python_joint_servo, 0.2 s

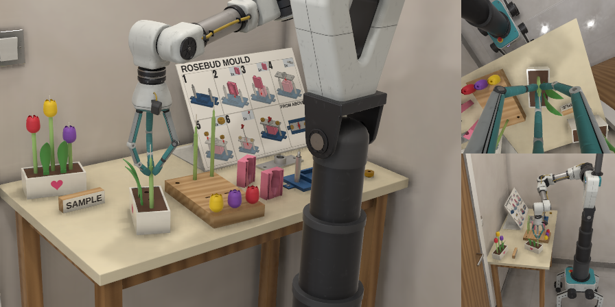R joints 73 9 -102 107 69 -82 71, 420 125 143, 0 0 -100, 87 50 0, 4, tips 0 -7 199, 8 6 199, -8 5 199. Torso joints 531. Camera -847 1065 785, 69 -64 -36, -67 -74 4
arm.servo_j([1.273, 0.163, -1.782, 1.861, 1.206, -1.423, 1.233])
arm.gripper.move(0.004)
arm.move_thumb(0.000, -0.007, 0.199)
arm.move_index(0.008, 0.006, 0.199)
arm.move_middle(-0.008, 0.005, 0.199)
torso.move(0.531)

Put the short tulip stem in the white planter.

arm.servo_j([1.268, 0.162, -1.787, 1.856, 1.200, -1.418, 1.231])
arm.gripper.move(0.003)
arm.move_thumb(0.000, 0.003, 0.194)
arm.move_index(-0.010, -0.002, 0.191)
arm.move_middle(0.010, -0.002, 0.191)
